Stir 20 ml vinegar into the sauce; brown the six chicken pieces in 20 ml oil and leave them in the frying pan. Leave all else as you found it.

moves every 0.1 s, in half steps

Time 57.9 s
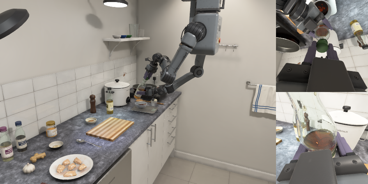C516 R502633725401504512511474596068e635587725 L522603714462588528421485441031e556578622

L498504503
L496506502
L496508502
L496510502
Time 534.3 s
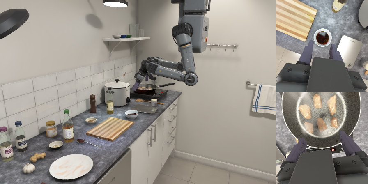C516 R533631824491599504542500591094e610584768 L497614667459591508520500598046e599584634

hold
hold
hold
hold
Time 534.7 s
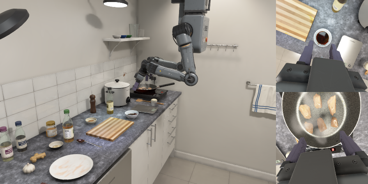C516 R533631824491599504542500591094e610584768 L497614667459591508520500598046e599584634

hold
hold
hold
hold
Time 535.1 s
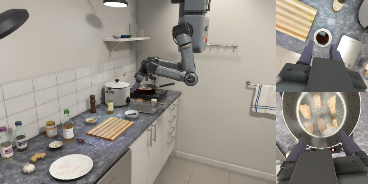C516 R533631824491599504542500591094e610584768 L497614667459591508520500598046e599584634

hold
hold
hold
hold
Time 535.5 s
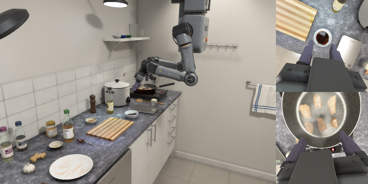C516 R533631824491599504542500591094e610584768 L497614667459591508520500598046e599584634

hold
hold
hold
hold
